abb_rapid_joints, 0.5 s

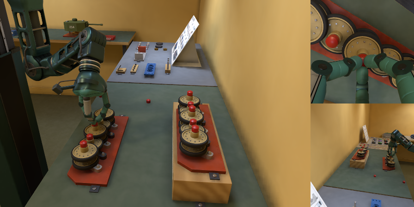R joints 19 -7 130 -38 -103 -126, 302 -144 102, 1 -1 -100, -3 100 -1, 5, tips 0 -9 151, 10 6 151, -10 6 152. Torso joints 726. Base. Camera 545 -786 500, -7 89 -46, 100 9 2
MoveAbsJ [18.5,-6.8,130.0,-38.4,-103.1,-125.8], vmax, fine, tool0;
g_MoveTo 4.9;
Set_thumb [0.0,-9.1,151.0];
Set_index [10.3,5.9,151.5];
Set_middle [-9.8,5.7,151.6];
Set_torso [725.8];
Set_base [0.0,0.0,0.0];

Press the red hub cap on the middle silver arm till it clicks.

MoveAbsJ [18.3,-6.6,131.0,-38.7,-104.7,-126.8], vmax, fine, tool0;
g_MoveTo 6.0;
Set_thumb [0.0,-10.3,151.2];
Set_index [11.2,6.9,151.7];
Set_middle [-10.9,5.7,151.8];
Set_torso [724.3];
Set_base [-0.1,0.0,0.0];
